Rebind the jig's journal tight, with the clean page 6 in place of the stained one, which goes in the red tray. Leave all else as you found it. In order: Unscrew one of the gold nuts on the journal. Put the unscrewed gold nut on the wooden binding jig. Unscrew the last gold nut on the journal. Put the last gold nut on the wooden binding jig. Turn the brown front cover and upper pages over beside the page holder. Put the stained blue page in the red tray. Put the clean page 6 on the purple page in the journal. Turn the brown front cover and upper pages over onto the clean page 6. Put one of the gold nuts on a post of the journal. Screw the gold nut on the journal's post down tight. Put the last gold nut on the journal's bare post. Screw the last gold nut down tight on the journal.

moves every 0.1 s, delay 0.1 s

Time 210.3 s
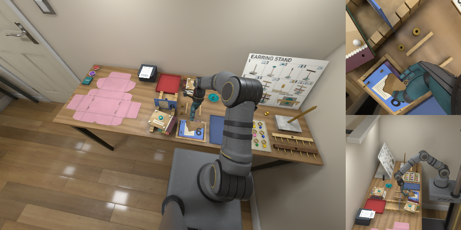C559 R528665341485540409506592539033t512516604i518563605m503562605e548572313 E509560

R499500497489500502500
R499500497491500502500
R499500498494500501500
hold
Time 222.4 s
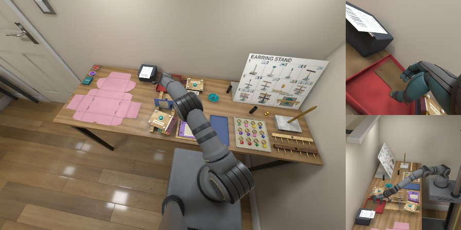C559 R492665417504598520518479596035t513515604i518563605m504563605e513592314 E509560

R501491500t500505500i500496500m500495500
R501483498
R500473488498500500500t500502500i500498500m500499500
R499469475496500501500t500504500i500498500m500499500
R497467459494499501500t500501500
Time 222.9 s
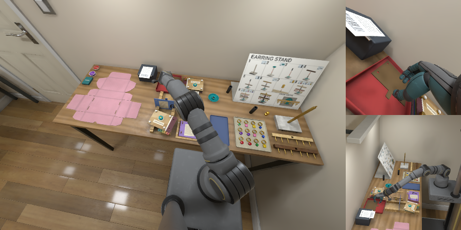C559 R492659415504598519518480596028t513519604i517560605m504560605e513584312 E509560

R496469447493499502500t500504500i500498500m500498500
R495471439491499501500t501510498i500494499m500496499
R496472436491500501500t500499500i500499500m500499500
R497473436490500501500t500497500i500501500m500501500
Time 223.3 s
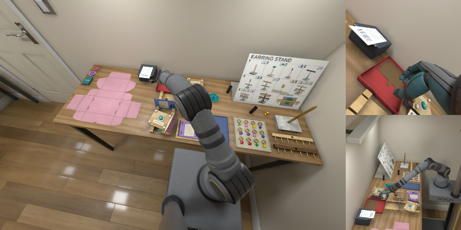C559 R490650400502599513517487598022t513523604i517558605m504558605e514570303 E509560

R496473437490499502500
R496474439490499502500
R496477444492499501500
R497490457
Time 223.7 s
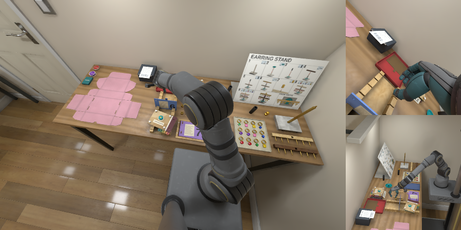C559 R488640376499600501516499599025t513520604i517558605m504559605e521553288 E509560

R499503473499500499500
R500512487
R501512495
R501508499
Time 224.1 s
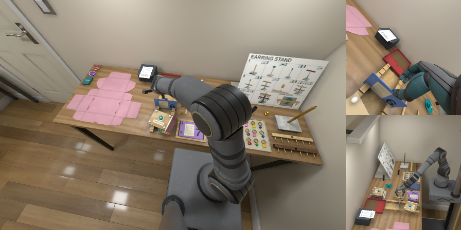C559 R487640367500600500516500599026t513520604i518558605m504559605e521551284 E509560

hold
hold
hold
R501506500t500502500i500498500m500498500
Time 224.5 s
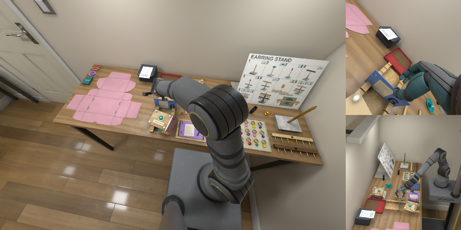C559 R487642367500600500516500599026t513520604i518558605m504559605e520552284 E509560

R501511500t500504500i500496500m500496500
R501518501500500501500
R501521501t500504500i500496500m500496500
R501520501t500503500i500496500m500496500
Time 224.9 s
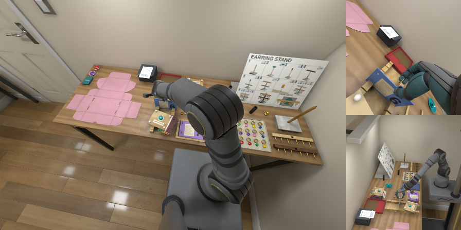C559 R487646367500600500516500599019t513523604i517555605m504555605e519553285 E509560

R501517500t500503500
R501510500i500499500m500499500
Rt500507498i500496499m500498499
Rt500499500i500501500m499500500
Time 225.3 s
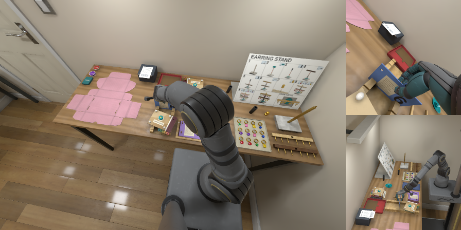C559 R487651367499600500516500599011t513527604i517551605m504552605e516555287 E509560

Rt500505499i500497499m500498500
Rt500498501i500501501m500500501
Rt500501500i500499500m501500500
Rt500501501i500498501m500496500
Rt500503501i500496500m500495500
Ri500496500
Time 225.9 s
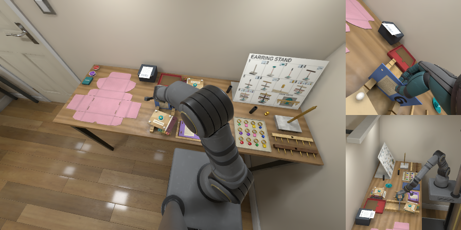C559 R487651367499600500516500599008t513529604i517550605m504551605e516555287 E509560

Rt500504500i500495500m500495500
Rt500505500i500495500m500495500
Rm500497500
Rt500506498i500497498m500499499
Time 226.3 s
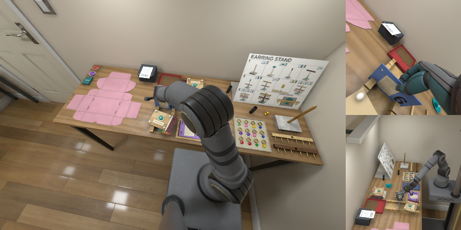C559 R487651367499600500516500599000t513532605i518545606m504544606e516555287 E509560

Rt501511495i500495497m500498498
Rt501514493i499493496m500497497
Rt501513495
Ri499492497m500495498
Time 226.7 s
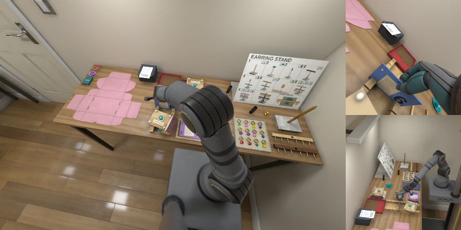C559 R487651367499600500516500599000t513534604i518545605m504545605e516555287 E509560

R501499500
R501494500
R501487500
R502479500
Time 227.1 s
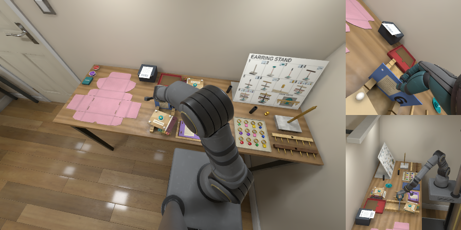C559 R487651367500600500516500599000t513534604i517544605m503545605e516555287 E509560

R505472501499500500500
R518470501491500502500
R534469500482500503500
R550474499472500505500
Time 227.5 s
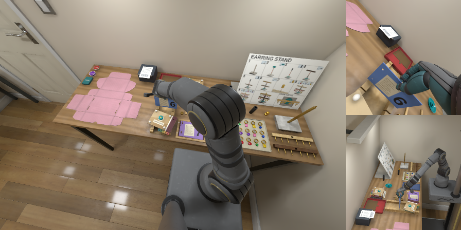C559 R490642367499600495516505599000t513534604i517544605m503544605e525551286 E509560

R556479496467499507500
R556489492463498508500
R552498487462498509500
R547508483462498508500
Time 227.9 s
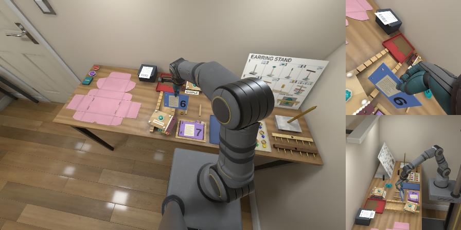C559 R508635364492591458514542590000t513534604i517544605m503544605e535552292 E509560

R542516479462498508500
R537525475462498508500
R532533471462499508500
R525541467463499507500
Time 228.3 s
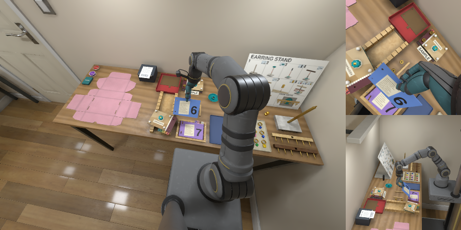C559 R520639356486567427507574567000t513534604i517544605m503544605e540558301 E509560

R519546466465499506500
R513544468470499505500
R508539474476499504500
R505529483485499503500
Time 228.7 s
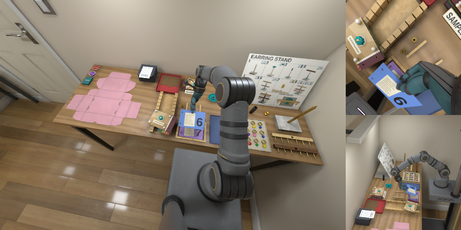C559 R528654343483526405499596527000t513534604i517544605m503544605e544575315 E509560

R502522491492500502500
R501512497497500501500
hold
hold
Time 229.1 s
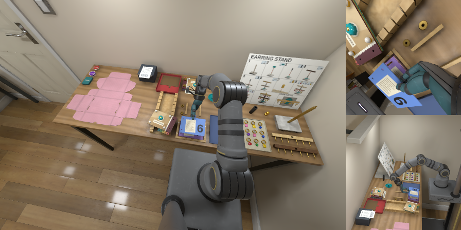C559 R528661340483516403497599517000t513534604i517544605m503544605e545581318 E509560

hold
R500503499498500499500
R499506498497499498500
R499507498497499498500
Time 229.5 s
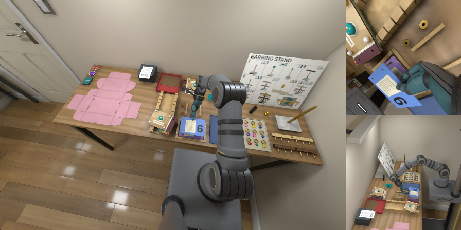C559 R528662340483514402498599515000t513534604i517544605m503544605e544582319 E509560

hold
R501501500
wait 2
R501500500
R501501500500501501500
R501502500
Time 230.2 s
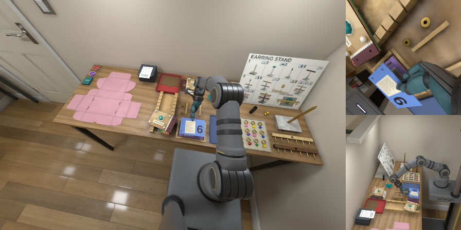C559 R528663339484513402499599514000t513534604i517544605m503544605e544583319 E509560

R501503500
R501504500
R501504499
R501504500
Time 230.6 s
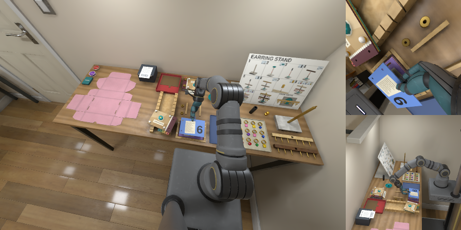C559 R528664339483513402498599514000t513534604i517544605m503544605e544584320 E509560

R500504500
R500504500
R500504499
R501504499
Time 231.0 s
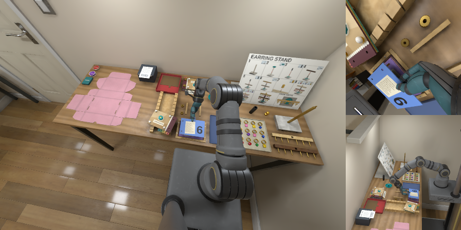C559 R528666339483513402498599514000t513534604i517544605m503544605e544585320 E509560

R501504500
R501504500
R500503500
R500502500
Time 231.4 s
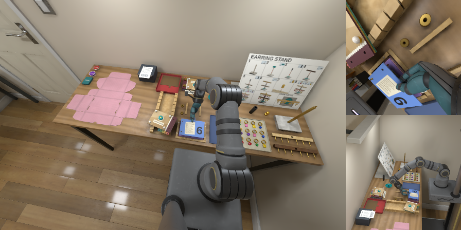C559 R528667339483513402498599514000t513534604i517544605m503544605e544586320 E509560

R500502500
hold
hold
hold
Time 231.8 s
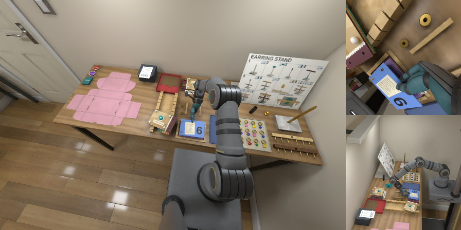C559 R528668340483513402498599514000t513534604i517544605m503544605e544586321 E509560

R500497500501500497500t500510497i500494498
R500495500504500495500t500503499i500498499m500499499
R500495501509500494500t500499500i500501500m500501500
R501496502513500495500t500499500i500501500m500501500
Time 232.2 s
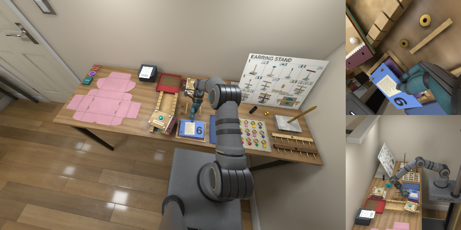C559 R528667340484516403502599516000t513533605i518545605m503544605e543583319 E509560

R502497503516500497500t500498500i500502500m500502500
R502496504517500497500t500498500i500503500m500502500
R502496504519500497500t500495500i500506500m500507500
R502496503520500497500t500489500i500511500m500511500
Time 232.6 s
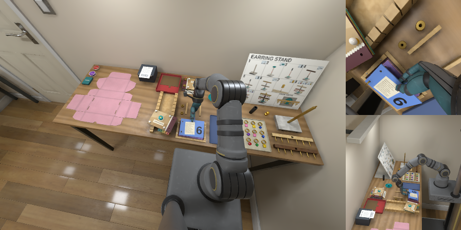C559 R528667341485535407506594534003t513531605i517547605m503547605e542574315 E509560

R502498502520500497500t500489500i500511500m500512500
R502500501520500497500
R501502501520500497500
R501503501520500497500
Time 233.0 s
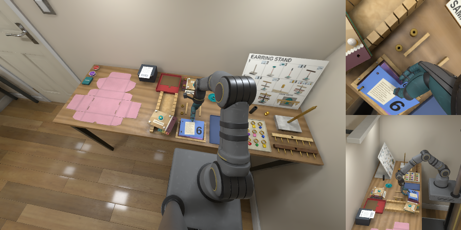C559 R529667342486553417509585553024t513521605i517558605m503558605e542566309 E509560

R500504501518500497500
R501505501516500497500
R501505501513500498500
R501504502511500498500
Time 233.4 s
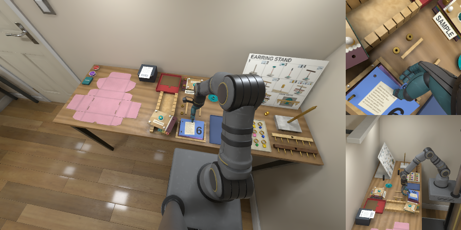C559 R529669343489572432512569571027t513520605i517559605m503560605e540559302 E509560

R501502504510500499500
R501500505509500499500
R502496505507500499500
R502492506
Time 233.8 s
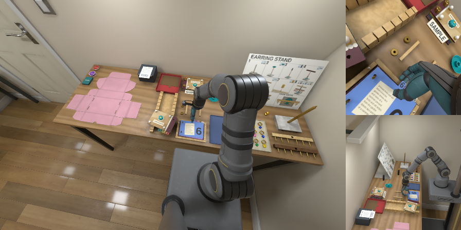C559 R529670344490579440513561578027t513520605i517559605m503560605e539557301 E509560

R501485505502500499500
R501481503
R501484501
R501491500
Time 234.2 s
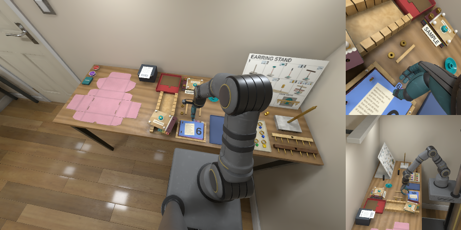C559 R529665346491582443514558581027t513520605i517559605m503560605e539555297 E509560

hold
hold
hold
R500492500
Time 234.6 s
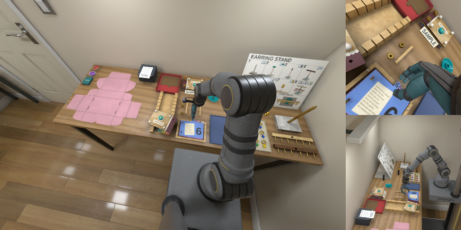C559 R529664346491582443514558580027t513520605i517559605m503560605e539554297 E509560

R499484500500498500500
R494480497499489500500
R488481494498479500500
R482485491498469499500
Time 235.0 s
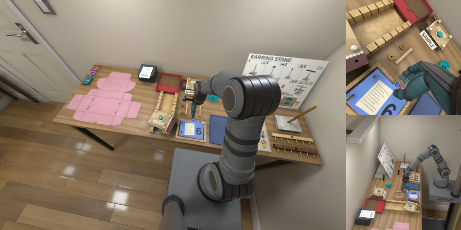C559 R528659345497581442506558581027t513520605i517559605m503560605e539552294 E509560

R478487490497464499500
R477489488497461498500
R476490488497460498500
R476491487497460498500
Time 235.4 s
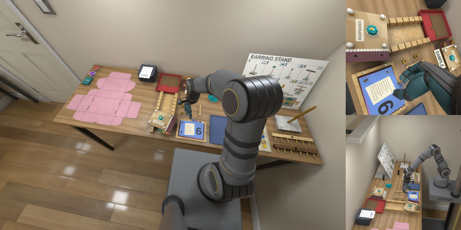C559 R522655342520579443476561576027t513520605i517559605m503560605e538552292 E509560

R476492487497460498500
R476493486497460498500
R476494486498460498500
R476495485498460497500
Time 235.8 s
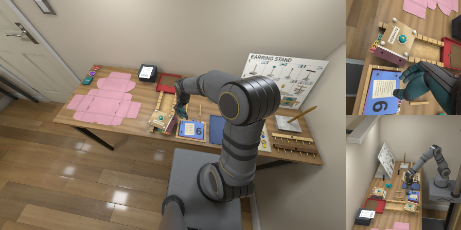C559 R514652338547577457446564555027t513520605i517559605m503560605e536551291 E509560

R477496485499460497500
R478496485499460497500
R479497485499460497500
R479498484500460496500
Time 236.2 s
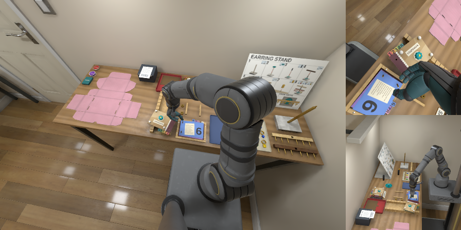C559 R507651334565574483429567523027t513520605i517559605m503560605e534550289 E509560

R479499484500460496500
R479499484501460497500
R480500485501461497500
R480501485501461497500
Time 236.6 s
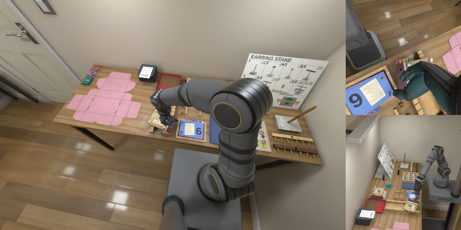C559 R500651329568571516429570489027t513520605i517559605m503560605e531550287 E509560

R481502485502460497500
R481503484502460498500
R482504485502460498500
R482505485502460498500
